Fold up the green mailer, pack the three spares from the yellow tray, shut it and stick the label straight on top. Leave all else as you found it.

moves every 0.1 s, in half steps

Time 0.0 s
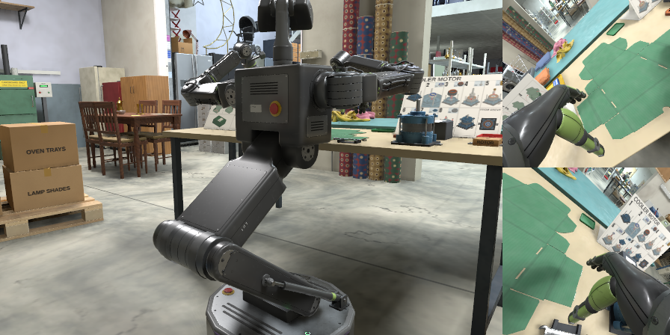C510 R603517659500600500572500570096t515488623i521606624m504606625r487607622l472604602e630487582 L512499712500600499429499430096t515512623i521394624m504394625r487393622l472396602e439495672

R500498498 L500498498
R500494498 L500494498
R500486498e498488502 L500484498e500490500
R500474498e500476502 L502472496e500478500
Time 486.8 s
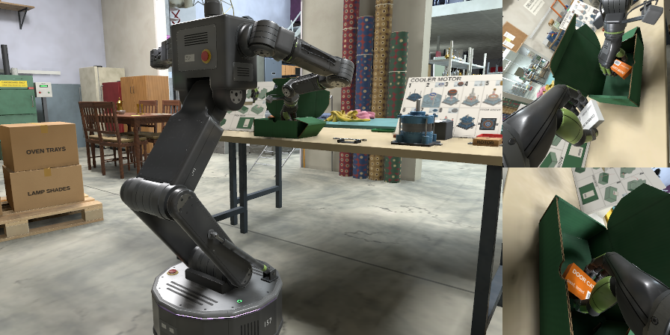C510 R543540704518598508475497597047t515510624i521571625m504572625r487572622l473568609e582478614 L496505732508598518401509495043t515483624i521426626m504425626r488429622l472429609e392454726

R504498496500446502500
R504498498502448500500t499520498
R504500498500450500500
R504500498500452500500
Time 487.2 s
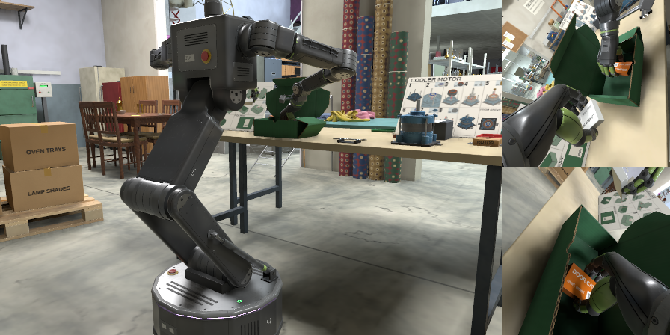C510 R544540704513598514439497580047t515510624i521571625m504572625r487572622l473568609e584470614 L496505732508598518401509495043t515483624i521426626m504425626r488429622l472429609e392454726

R502504500502464500500
R500510498502476500500
R498508496500488502500
hold
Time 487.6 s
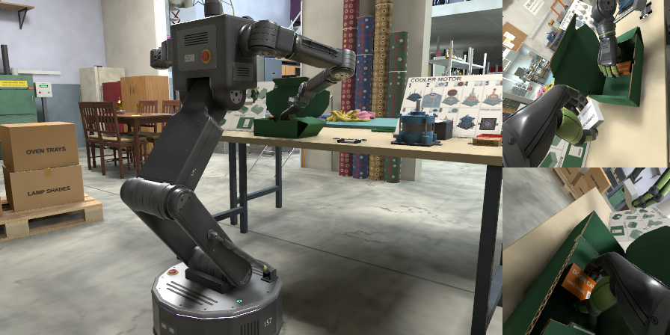C510 R544542704510598517425496566047t514510624i521571625m504572625r487572622l473568609e583471615 L496505732508598518400509495043t515483624i521426626m504425626r488429622l472429609e392454726

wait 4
Rt500510499i500495499m500497499r500499500
Rt501500500i500499500m500499500r500499500
Rt500498500i500502500m500502500r500502500l500502500
R502498498t500496500i500504500m500504500r500504500l500505500
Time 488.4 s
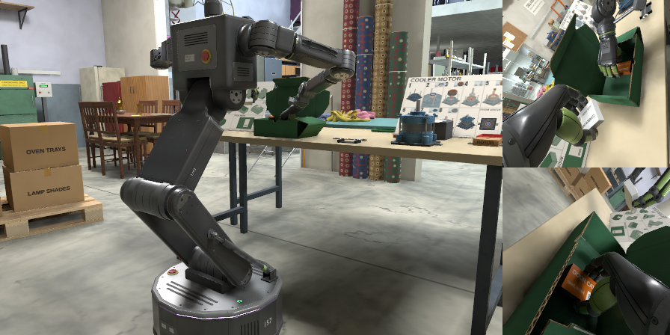C510 R544542704510598516425496566050t514508624i521572626m504573625r487573622l473568609e583471615 L496505732508598518401509495043t515483624i521426626m504425626r488429622l472429609e392454726

Rt500492500i500515500m500514500r500512500l500516500
Rt501493500m500513500r500513500l500519500
Ri500509500
Rt501499500i500502500m500502500
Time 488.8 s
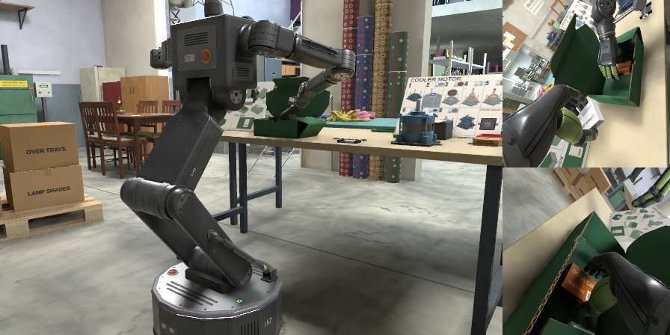C510 R544542704510598516425496566071t514501624i521587626m504586625r487586622l472589609e583471615 L496505732508598518401509495043t515483624i521426626m504425626r488429622l472429609e392454726

Rt501500500
Rt501501500
R500488496t501502500e502488502
R500468496
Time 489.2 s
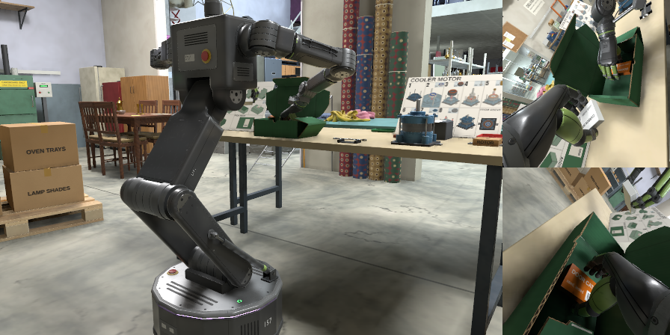C510 R544540704510598517425496566070t515502624i521587626m504586625r487587622l473588609e583470615 L496505732508598518401509495043t515483624i521426626m504425626r488429622l472429609e392454726

R498442496t500504500
R493420490500498500500t500505500
R493430490
R496464494
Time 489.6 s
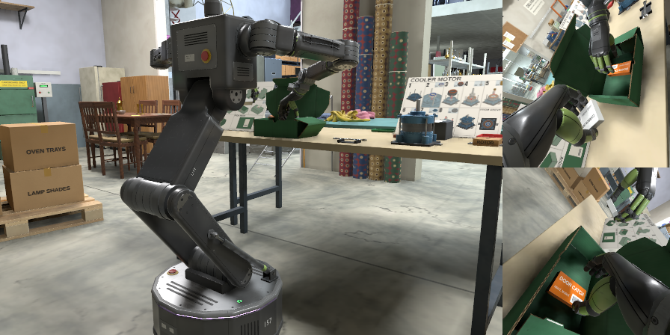C510 R543527703510598517425496566066t515506624i521587626m504586625r487587622l473588609e586463613 L496505732508598518401509495043t515483624i521426626m504425626r488429622l472429609e392454726

hold
hold
hold
Lm500508497r500501500
R502498494
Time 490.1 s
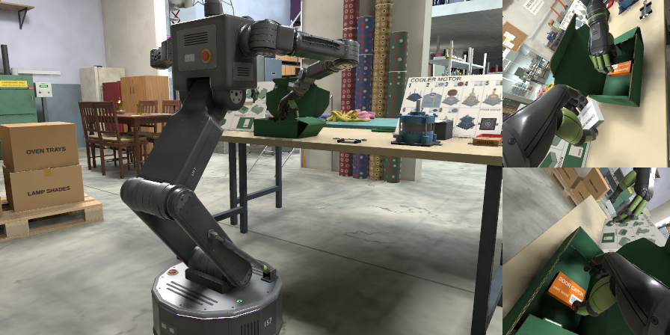C510 R543527703510598516425496566065t515507624i521587626m504586625r487587622l473588609e586463613 L496505732508598518400509495043t515483624i521426626m504425626r488429622l472429609e392454726

hold
hold
hold
R511462485505500508500t500489500i500511500m500511500r501511500l500508497
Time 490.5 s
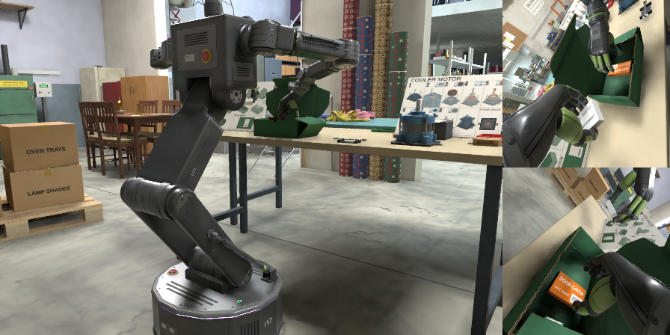C510 R543527703510598517425496566065t515507624i521587626m504586625r487587622l473588609e586463613 L496505732508598518401509495043t515484625i521426626m504425625r488429622l472429609e392454726

R526428470510498519500t500485500i500513500m500516500r501516500l499513494e520490442 L506500494502504500500
R547428456515494535500r500512499e520516416 L536510475506522500500e535502513
R566444449520492547500i500506499r500506499e509550409 L569524459508542501500e569504531
R578454448522492552500e500558418 L585532453510552501500e587506531
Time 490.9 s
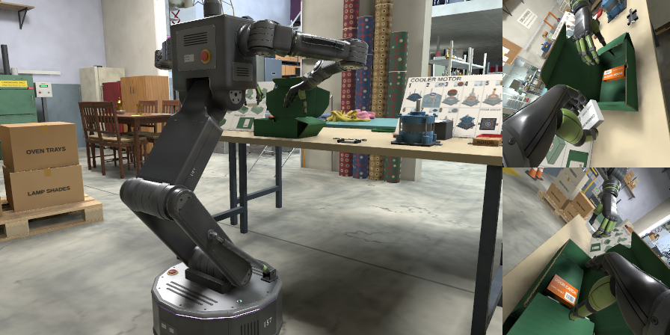C510 R551513695486596526426472561095t515492624i521600626m504602626r487602621l473598606e589467596 L503508728511597520401509512043t515484625i521426626m504425625r488429622l472429609e399454730

R578464450522492552500e493552440 L585534453510554501500
R569494457517494541500 L581532454510554501500
R558530465512496525500 L577532454510552501500
R542562479505498514500e482552505 L567540465508544499500t499482497r500501500
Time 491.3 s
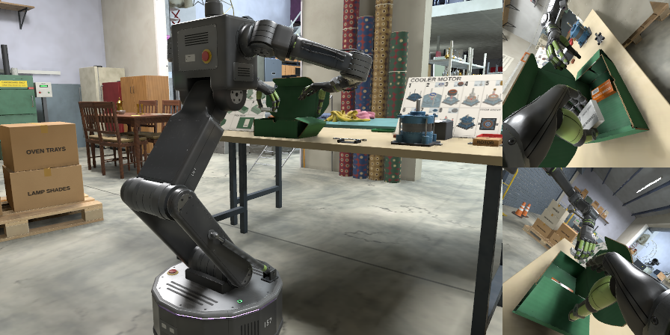C510 R566511686458583536436444553096t515492624i521602625m504602625r488603621l473598606e588477587 L522516718518596521414505551043t515484625i521426626m504425625r488429622l472429609e420457735

R527578490 L556552478506534500500
R506576502500500500500 L534568493504520500500
R491562511 L514574503
R487534509 L500570506
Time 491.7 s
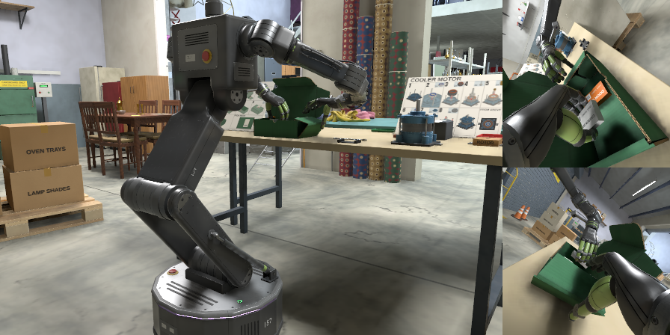C510 R569527686455581537437442552096t515492624i521602625m504602625r488603621l473598606e584486590 L531530715521596520424503565043t515484625i521426626m503425625r488429622l472429609e432465734

R492510503 L496560502e510530493
R498498498 L496548500e508520495
L500534498
L500518498
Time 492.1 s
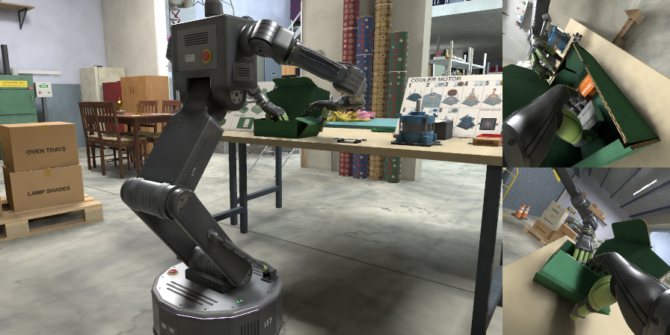C510 R568529687456582537437442552096t515492624i521602625m504602625r488603621l473598606e583487591 L531542716521596520424503565043t515484625i521426626m503425625r488429622l472429609e433470733

hold
hold
hold
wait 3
R496496500
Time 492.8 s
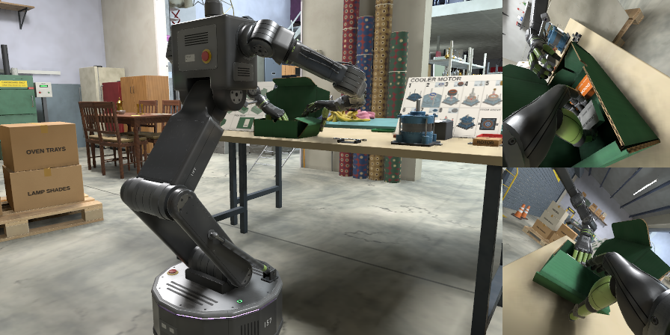C510 R568529687456582537437442552096t515492624i521602625m504602625r488603621l473598606e583487591 L531542716522595521424503565043t515484625i521426626m503426625r488430621l472429609e433471733

hold
R498498500
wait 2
Lt500491499i499505499m500503499
Lt500499500i500500501m500501500r500501500
Lt500502500i500498500m500498500r500498500l500498500
Lt500504500i500496500m500496500r500495500l500495500
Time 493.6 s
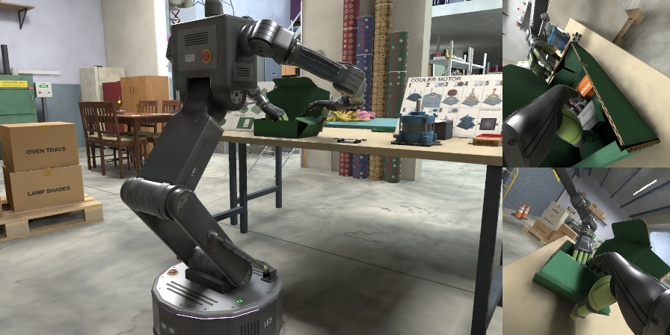C510 R568529687456582537437442552096t515492624i521602625m504602625r488603621l473598606e583487591 L531542716522595521424503565046t514486625i521426626m503425625r488430621l472429609e433471733

Lt500505500i500491500m500493500r500491500l500487500
Li500491500r500489500l501490500
Lt501503500i500493499r500493500l500493499
Li500496499m501498500
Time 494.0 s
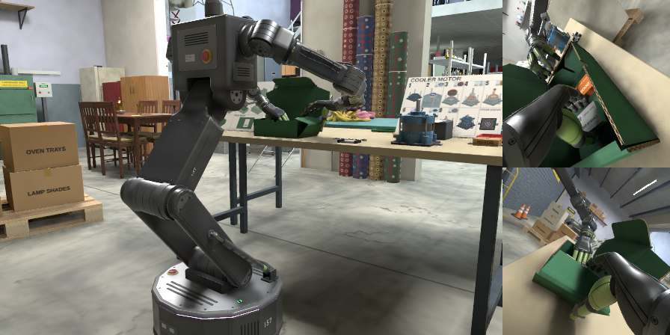C510 R568529687456582537437442552096t515492624i521602625m504602625r488603621l473598606e583487591 L531542716521596521424503564057t514489625i521416626m503419625r488418621l473417609e433471733

Li500501500m501498500
Lt502501499l500499500
L498490498i500503500
L498472498
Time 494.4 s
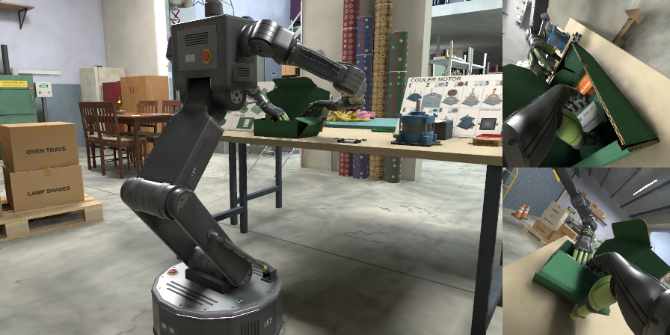C510 R568529687456582537437442552096t515492624i521602625m504602625r488603621l473598606e583487591 L531541716521596520424503564058t516490624i521418625m504417625r488418621l472415609e433471733

L498452498t500499500m500501500
L496436496t499498501
L492428499
L488426505500500502500e487458507
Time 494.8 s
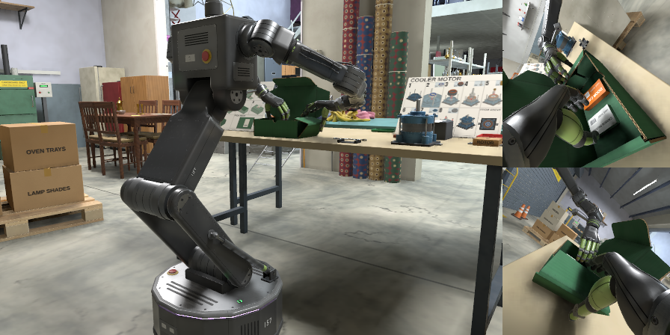C510 R568529687456582537437442552096t515492624i521602625m504602625r488603621l473598606e583487591 L530527716521596521424503564055t515488625i521418625m504418625r488418621l472415609e431465734

L475438518500500506500
L459456537503498510500
L451480546505498510500
L453498546509498507500
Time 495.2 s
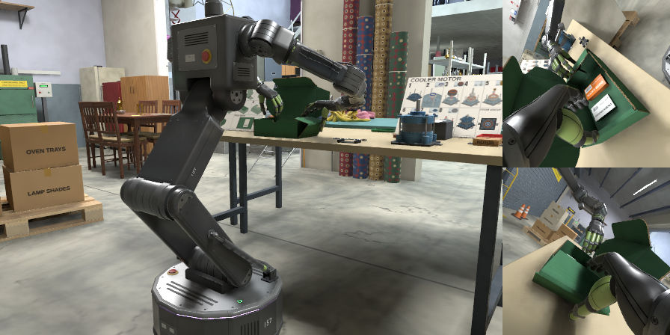C510 R568529687456582537437442552096t515492624i521602625m504602625r488603621l473598606e583487591 L522520724515596524423496564055t515488625i521418625m504418625r488418621l472415609e424458735

L464516533510498501500
L479536516512498495500
L490552503515500491500
L496558498515500489500e492522497
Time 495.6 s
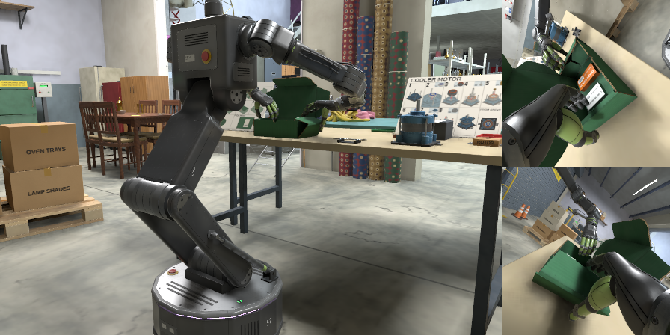C510 R568529687456582537437442552096t515492624i521602625m504602625r488603621l473598606e583487591 L518529728518592533422493562055t515488625i521418625m504418625r488418621l472415609e419461734

L498546496511500489500e494520496
L498520496e498510498
L498504498502500498500
hold
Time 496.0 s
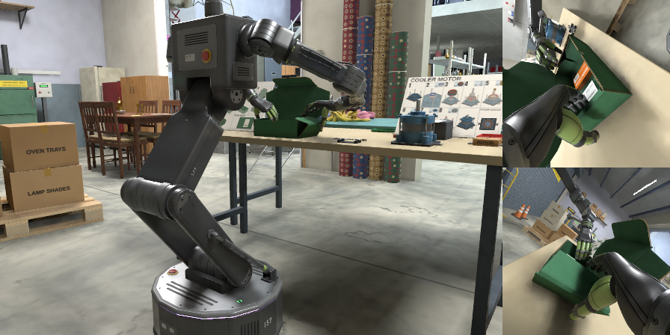C510 R568529687456582537437442552096t515492624i521602625m504602625r488603621l473598606e583487591 L518533728522590537422494562055t515488625i521418625m504418625r488418621l472415609e418464734

hold
L498508498504500498500t500489500i500512500m500512500r500512500l500513500
L498518498508500495500
L496524496508500493500t500489500i500511500m500512500r500512500l500511500
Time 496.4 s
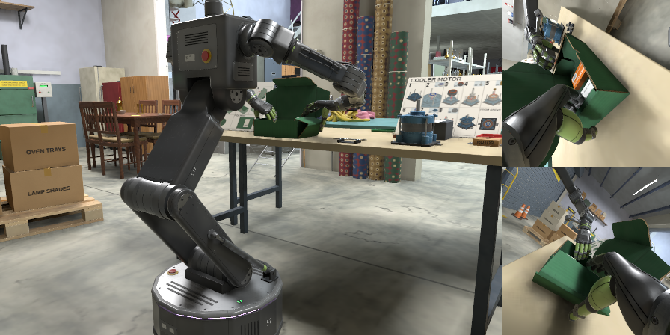C510 R568529687456582537437442552096t515492624i521602625m504602625r488603621l473598606e583487591 L518536728524589540422493562035t515479625i521429625m504429625r488428621l472427609e418465733

L496524496507500491500t500496500i500505500m500505500r500505500
L496522498511500491500t500496500m500503500
L496522496513500489500t500496499i500502500
L498522494515500487500t501490497i500506499m500503499
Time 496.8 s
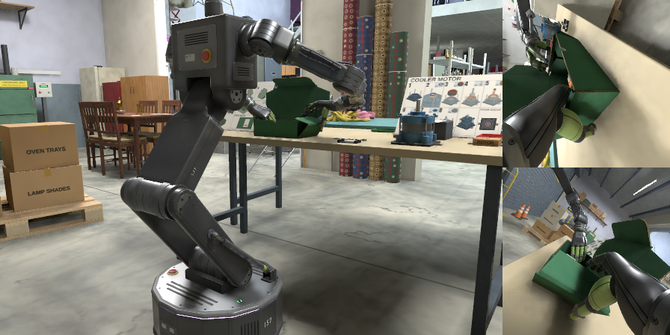C510 R568529687456582537437442552096t515492624i521602625m504602625r488603621l473598606e583487591 L517541728530583547421494561025t515473624i521433625m504433625r488432621l472430609e415471732

L498524496517500485500t500499500i501500500m499500500
L496528498519500485500i500498501m500499500
L492534501519500488500t499504501i500495501
L490536501513500493500i500495501
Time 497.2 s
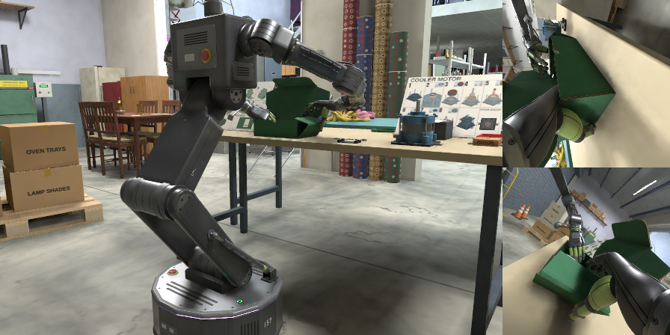C510 R567529686456582537437442552096t515492624i521602625m504602625r488603621l473598606e583487591 L519542727538574555421496561025t515473624i521435625m504433625r488432621l472430609e411478729

hold
Li501495501
hold
Lt501500500
L488536501
L488538501i502495501
Lt500499500
hold
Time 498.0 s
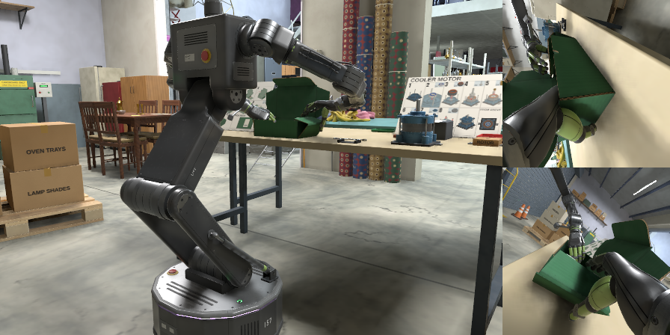C510 R568529687456582537437442552096t515492624i521602625m504602625r488603621l473598606e583487591 L518542727538574555421496561026t515474624i521434625m504432625r488432621l472430609e411478729

Li502494502
Lt500499500
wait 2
L488528501t500495499i501500500m500501500r500506500l500506500
L488516499t501487497i500506499m500503499
L488504499t502480494i500510497m500505498r500505500
